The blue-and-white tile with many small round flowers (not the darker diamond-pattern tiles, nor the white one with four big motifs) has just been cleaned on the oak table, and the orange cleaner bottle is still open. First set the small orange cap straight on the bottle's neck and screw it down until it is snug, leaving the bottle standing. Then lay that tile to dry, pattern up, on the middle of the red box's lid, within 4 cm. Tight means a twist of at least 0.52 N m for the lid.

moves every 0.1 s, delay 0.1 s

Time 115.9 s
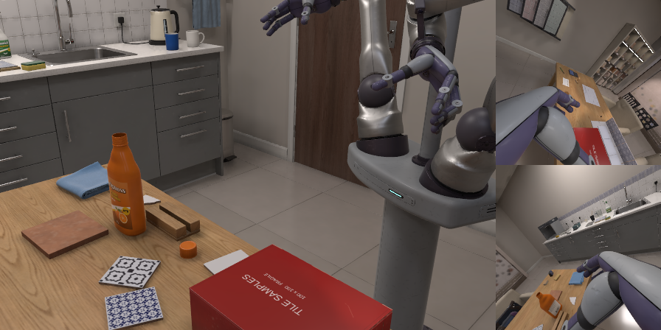C523 R526528577448549430423510563106t516488636i528615637m506616638r482616634 L572550452424541449437478575105t517512636i528385637m506384638r482384634

hold
L499500500
L495499499499502499500
L487497499497504499500
L479494498495506498500
L470492498493509497500
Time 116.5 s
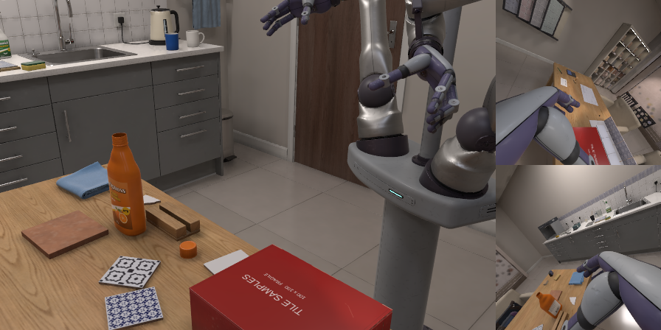C523 R526528577448549430423510563106t516488636i528615637m506616638r482616634 L569549452423540450440481577105t517512636i528385637m506384638r482384634

L462491498491512496500
L453490499489514495500
L446491500486516493500
L439492501483519491500
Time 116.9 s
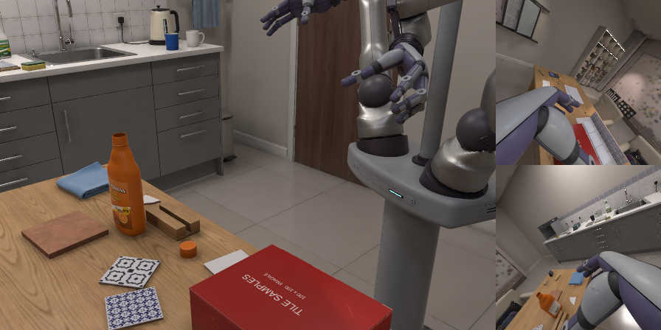C523 R526528577448549430423509563106t516488636i528615637m506616638r482616634 L556546451419540457450492586105t517512636i528385637m506384638r482384634

L434493503481521490500
L430497506479523488500
L426503509476524486500
L424509514474526486500
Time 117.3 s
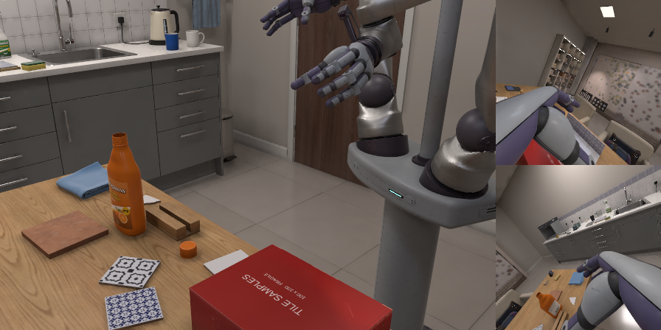C523 R526528577448549430423509563106t516488636i528615637m506616638r482616634 L524543453415544473483526595105t517512636i528385637m506384638r482384634

L423514525475528488500
L428518539480530491500
L432524553483533493500
L441532562486535492500
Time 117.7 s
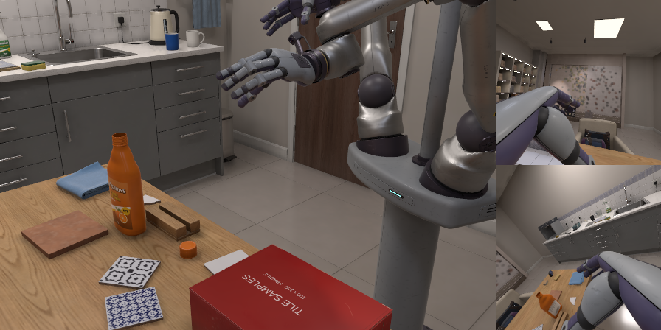C523 R526528577448549430423509563106t516488636i528615637m506616638r482616634 L492549463417554490527556579105t517512636i528385637m506384638r482384634

L450542567487535490500
L459550567488534487500
L467555564496531484500
L478551554506525481500
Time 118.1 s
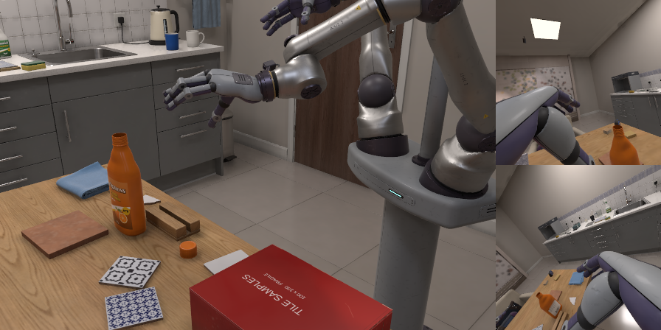C523 R526528577448549430423509563106t516488636i528615637m506616638r482616634 L469567492430568519569560541105t517512636i528385637m505384638r482384634

L486549542512517477500
L493546527512509474500
L496546515509502473500
L499546506505497472500
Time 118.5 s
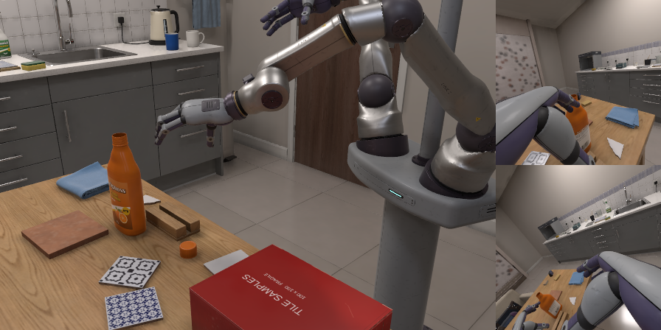C523 R526528577448549430423509563106t516488636i528615637m506616638r482616634 L464589511463582544593528525105t517512636i528385637m505384638r482384634

L501544496500492474500
L502541487497487476500
L502537480494483478500
L501530475491481481500
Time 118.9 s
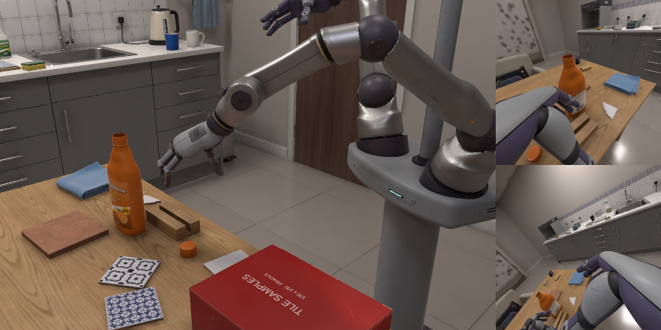C523 R526528577448549430423509563106t516488636i528615637m505616638r482616634 L465609510493589544593489536105t517512636i528385637m506384638r482384634

L500525472489480485500
L500521470488479488500
L500515469487479492500
L500510470486479495500
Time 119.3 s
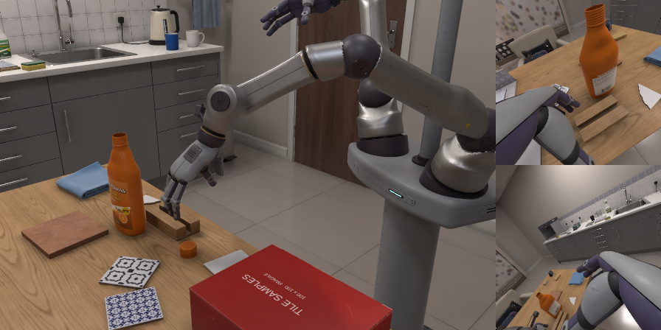C523 R526528577448549430423509563106t516488636i528615637m506616638r482616634 L466620500504594533576476560105t517512636i528385637m506384638r482384634

L500506472486480497500
L500503476488483499500
L500501479489485500500
L500499482490487501500
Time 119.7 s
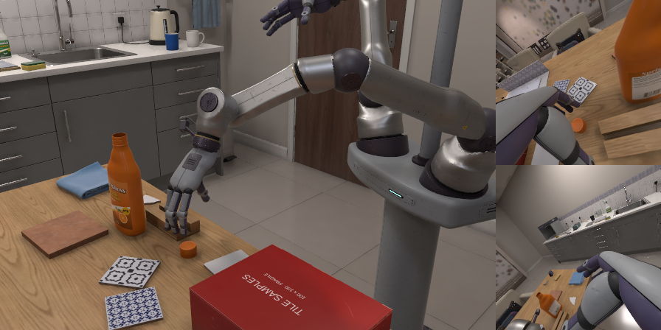C523 R526528577448549430423509563106t516488636i528615637m506616638r482616634 L467624486504599516552485584105t517512636i528385637m505384638r482384634

L499498486492490501500
L500498490494493501500
L500499494496496501500
L500500498498498501500
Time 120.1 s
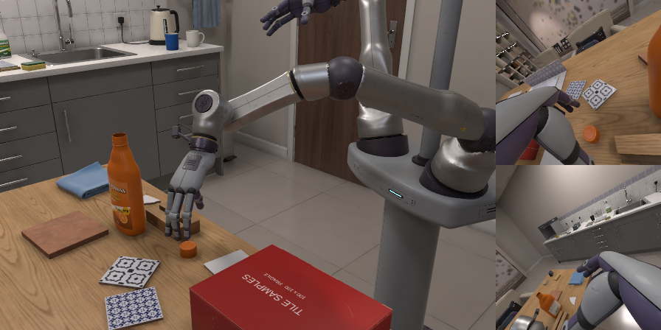C523 R526528577448549430423510563106t516488636i528615637m505616638r482616634 L466623478501600502536498593105t517512636i528385637m505384638r482384634

L500501500499499500500
L500500500
hold
hold
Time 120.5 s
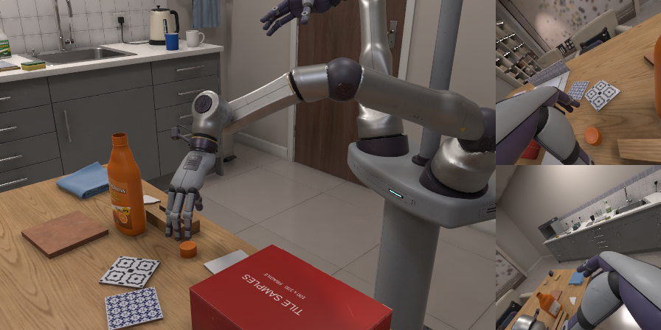C523 R526528577448549430423510563106t516488636i528615637m506616638r482616634 L466623477500600500534500594105t517512636i528385637m505384638r482384634

R488507495500499500500 Lt500495501i499505501m500506500r501506500
R476515490499498500500 Lt500489501i499511501m500511500r501511500
R466521486499497501500 Lt500495501i500504501m500503500r501507500
R461524485499496501500 Lt500484502i499509501m500505500r501506500
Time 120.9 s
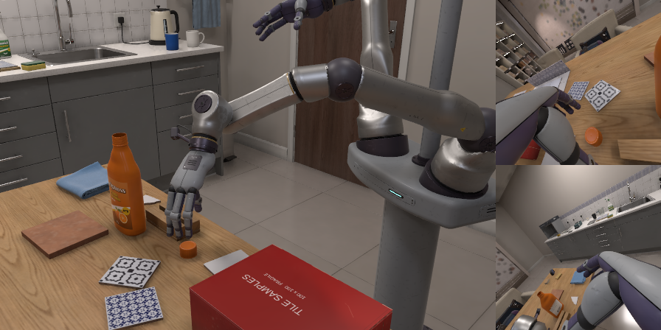C523 R521531574449548429422510562106t516488636i528615637m505616638r482616634 L466623477500600500534500594100t517507637i528391638m506390638r483390634

R457527483499496501500 Lt500498500i500502500m500504500
R456528483498496501500 Lt500498499i500502499r500503500
R456528482498496501500 Li500500499
R456528482499496501500 Lt500492501i500504501m500504500
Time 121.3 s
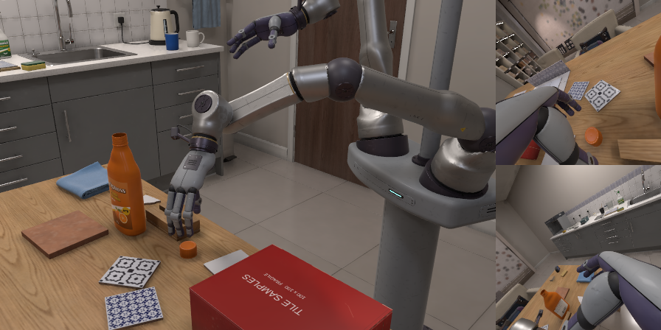C523 R501543566454546424418510556106t516488636i528615637m505616638r482616634 L466623477500600500534500594087t517500637i527396638m506396638r483396634

R457529482499495501500 Lt500501500i500501500m500501500
R456530482498494501500
R456531483497494501500
R457531485497493502500 Lm500499500
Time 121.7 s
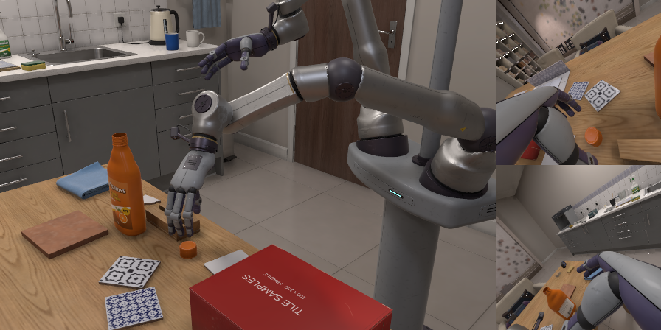C523 R485554559460544420413510549106t516488636i528615637m505616638r482616634 L466623477500600500534500594084t517499637i527398639m505397638r483396634

R458531485497492502500
R461530485497492502500
R463529485497492502500
R463530484496491503500
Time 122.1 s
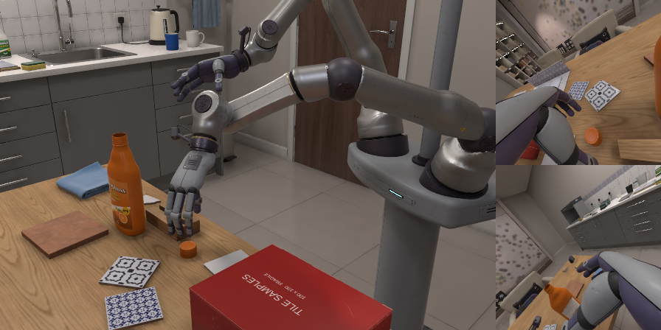C523 R467566552469539413408509537106t516488636i528615637m505616638r482616634 L466623477500600500534500594087t517501637i527397638m506397638r483396634

R461532485496490503500
R459534484495489503500
R459535484495487503500
R459536484494487503500
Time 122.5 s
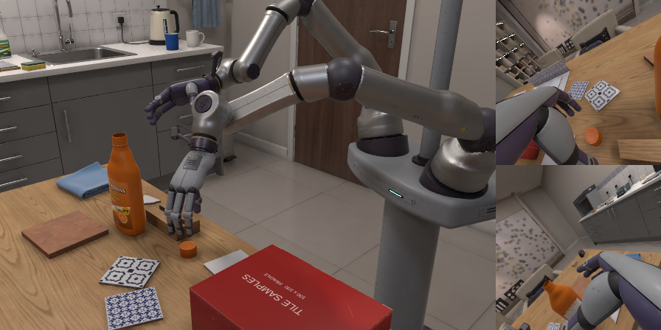C523 R449581543485533407402507519106t516488636i528615637m506616638r482616634 L466623477500600500534500594087t517501637i527397638m506397638r483396634

R459536485494487503500
R460535484495487503500
R464531486495488503500
R467529487495489503500
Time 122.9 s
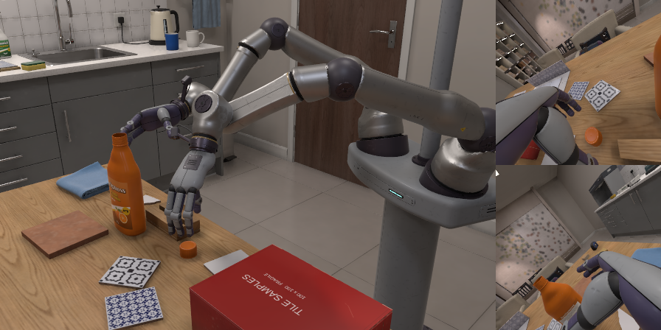C523 R433596536504526404400504497106t516488636i528615637m506616638r482616634 L466623477500600500534500594087t517501637i527397638m506397638r483396634

R471524489496491503500
R474522490496493502500
R483515494497495501500
R493507497
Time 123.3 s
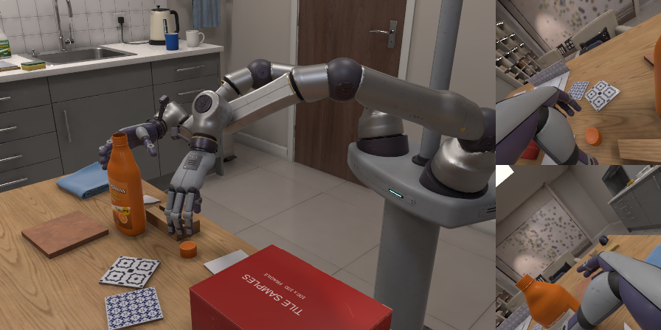C523 R422606532516522404401501483106t516488636i528615637m505616638r482616634 L466623477500600500534500594087t517501637i527397638m505397638r483396634

R498501499
hold
hold
R501501489t500505501i500495501m500495500r500495500 L500510498t500496500i500504500m500505500r500505500
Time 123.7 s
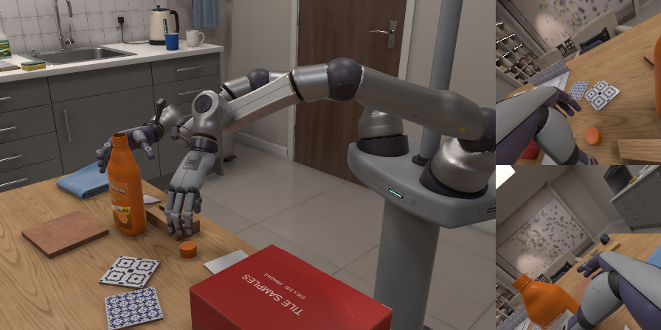C523 R421607531517521404402500482106t516488636i528615637m505616638r482616634 L466623477500600500534500594087t517501637i527397638m505397638r483396634

R503501477500501500500 L501520497
R505502468i499494500m500495500r500495500 L501525496t500496500i500504500m500505500r500505500
R505501466500501500500t500506500i500496500m500495500r500495500 L500524497t500496500i500504500m500505500r500505500
R505503467500501500500i500496500m500495500r500495500 L500523498t500496500i500504500m500505500r500505500
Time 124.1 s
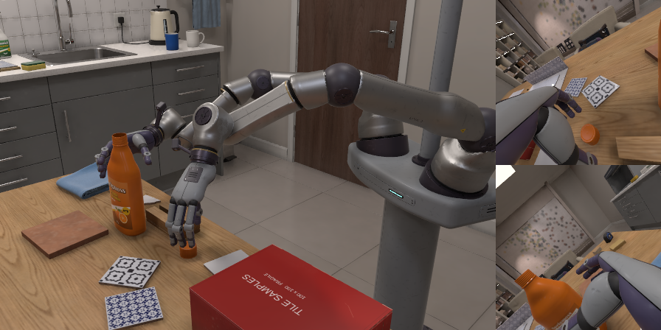C523 R422607523517521404401500483101t517493637i528609638m506611638r483611634 L467630476500600500534500594079t517497637i527401638m506401638r484401634

R505502470t500505500i500495500m500495500r500495500 L500518500t500496500i500504500m500505500r500505500
R503502475t500505500m500495500r500495500 L500515500t500496500i500504500m500505500r500505500
R503502478t500505500i500496500m500495500r500495500 L500512500t500496500i500504500m500505500r500505500
R502502483500501500500t500505500i500496500m500495500r500495500 L500506500t500496500i500504500m500505500r500505500
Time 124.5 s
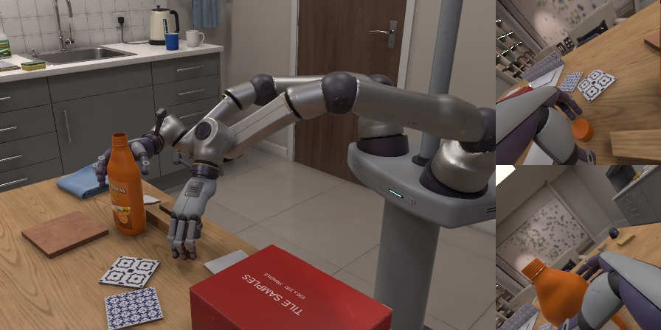C523 R424608510516521403401500484088t517499637i527603638m506605638r483605634 L467638476500600500534500594069t517492637i526405638m506407638r484407634

R502501486t500505500i500495500m500495500r500495500 Lt500496500i500504500m500505500r500505500
R501501492t500505500i500496500m500495500r500495500 Lt500496500i500504500m500505500r500505500
Rt499500500i500496500m500495500r500495500 L500500500t500496500i500505500m500505500r500505500
Rt500499500i500495500m500495500r500495500 Lt500496500i500505500m500505500r500505500
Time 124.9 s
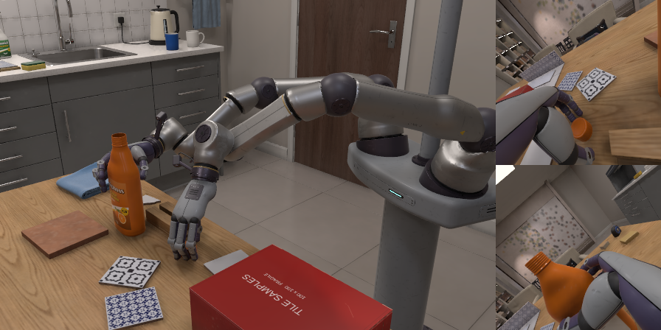C523 R425608504515521403401500485078t517504637i527598638m506599638r484599634 L467640475500600500534500594059t517488637i526410638m506414638r485413634

R500500500m500495500r500495500 Lt500496500i500505500m500505500r500505500
Ri500495500m500495500r500495500 Lt500496500i499505500m500505500r500505500
Ri500495500m500495500r500495500 Lt500495500i499506500m500505500r500505500
Ri500495500m500495500r500495500 Lt500495500i499506500m500505500r500505500
